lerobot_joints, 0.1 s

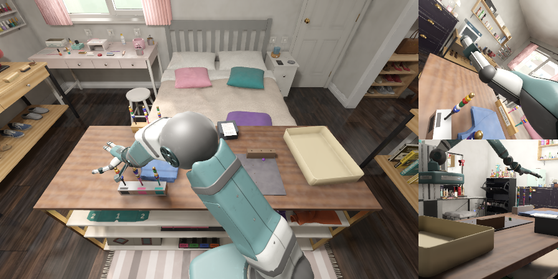R joints -43 39 101 -14 1, 521 466 1046, 22 21 -95, 70 64 30, 90, tips 117 43 38, 27 142 98, 4 153 102. Torso joints 725. Base. Head -8 47. Camera -7 162 1680, 69 -10 -71, -14 -99 0
{"j1.pos": -43.0, "j2.pos": 38.9, "j3.pos": 101.3, "j4.pos": -14.2, "j5.pos": 0.7, "grip.pos": 94, "thumb_x.pos": 117.5, "thumb_y.pos": 42.8, "thumb_z.pos": 37.9, "index_x.pos": 26.5, "index_y.pos": 142.5, "index_z.pos": 98.3, "middle_x.pos": 4.3, "middle_y.pos": 153.0, "middle_z.pos": 102.1, "t1.pos": 725.0, "forward.pos": 0.0, "left.pos": 0.0, "turn_left.pos": 0.0, "pan.pos": -8.0, "tilt.pos": 46.5}

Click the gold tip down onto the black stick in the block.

{"j1.pos": -41.3, "j2.pos": 34.2, "j3.pos": 103.6, "j4.pos": -7.6, "j5.pos": 0.9, "grip.pos": 93, "thumb_x.pos": 117.6, "thumb_y.pos": 43.2, "thumb_z.pos": 37.7, "index_x.pos": 26.6, "index_y.pos": 142.5, "index_z.pos": 98.4, "middle_x.pos": 4.4, "middle_y.pos": 153.0, "middle_z.pos": 102.1, "t1.pos": 725.0, "forward.pos": 0.0, "left.pos": 0.0, "turn_left.pos": 0.0, "pan.pos": -8.0, "tilt.pos": 46.5}
